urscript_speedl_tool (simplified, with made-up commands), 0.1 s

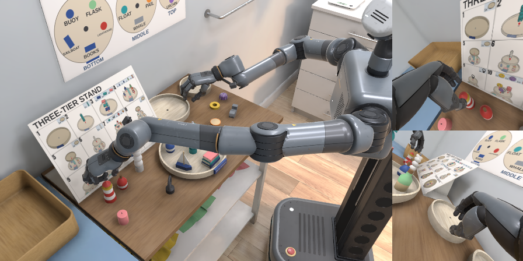R -27 902 1182, -46 88 -9, -86 -47 -19, 24, tips 17 27 124, 25 67 124, 6 67 125, -13 40 67. L -286 850 720, -6 98 20, 95 0 31, 42, tips 16 -17 124, 26 -76 124, 6 -76 125, -13 -40 66. Base. Camera 970, 0 68 74, 100 0 0

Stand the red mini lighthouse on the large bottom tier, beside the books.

right: speedl(in_tool([-0.003, -0.001, 0.005, 0.00, 0.00, 0.00]), a=5)
right: rq_move(192)
right: set_thumb([0.000, 0.000, 0.000])
right: set_index([0.000, 0.000, 0.000])
right: set_middle([0.000, 0.000, 0.000])
right: set_ring([0.000, 0.000, 0.000])
left: speedl(in_tool([0.000, 0.000, 0.000, 0.00, 0.00, 0.00]), a=5)
left: rq_move(143)
left: set_thumb([0.000, 0.000, 0.000])
left: set_index([0.000, 0.000, 0.000])
left: set_middle([0.000, 0.000, 0.000])
left: set_ring([0.000, 0.000, 0.000])
set_base([0.000, 0.000, 0.00])
